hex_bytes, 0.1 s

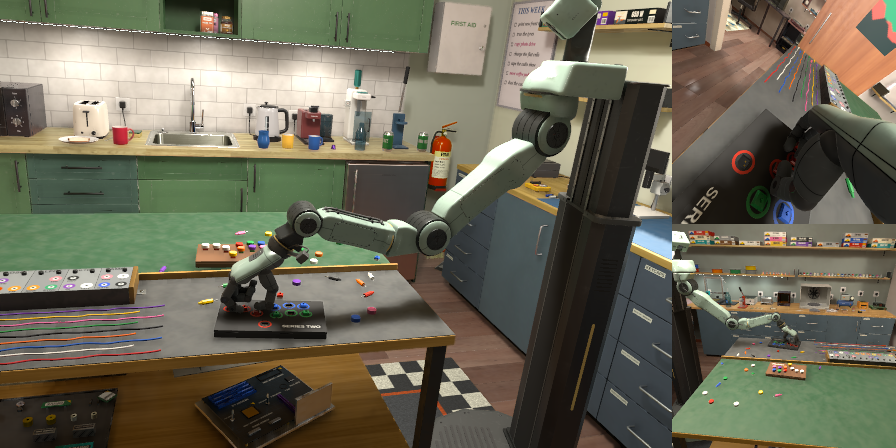R -163 606 1115, 1 100 0, -99 1 -17, 9, tips 22 37 124, 24 78 130, 8 53 89, -13 48 80. Base. Camera 630, 2 31 95, 100 -7 0

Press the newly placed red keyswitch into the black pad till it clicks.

800800800800800800E3C8037F081A800800800800800800800800800800800800
